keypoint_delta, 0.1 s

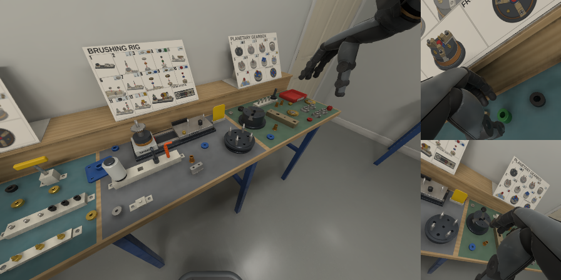R 291 133 376, 0 100 0, -17 0 99, 96, tips 17 -13 122, 29 106 123, 6 107 125, -18 107 121. L -779 409 212, 0 100 1, 66 1 -75, 38, tips 17 -19 124, 26 -74 125, 6 -74 124, -13 -40 67. Base. Head 0 42. Camera 1342, 0 67 74, 100 0 0

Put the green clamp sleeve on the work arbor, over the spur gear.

R500500500 L496518501497500504503500497t500500500i500501500m500500500r500500500 E500500
